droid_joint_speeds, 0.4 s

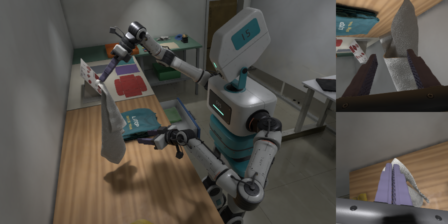R joints 121 22 -71 59 -106 94 64, 648 -178 1390, 71 4 -70, -32 -87 -37, 3. L joints 77 43 -72 118 62 -40 25, 518 -31 1122, 50 -76 -42, 84 55 0, 61. Torso joints 392. Base. Camera 664 809 1822, -25 -79 -56, -94 33 -4

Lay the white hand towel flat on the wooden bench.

[0.00, -0.02, 0.02, 0.03, -0.05, 0.02, 0.53, 1.00, -0.03, 0.02, -0.05, 0.08, -0.18, 0.02, 0.16, 0.53, 0.001, 0.000, 0.000, 0.000]
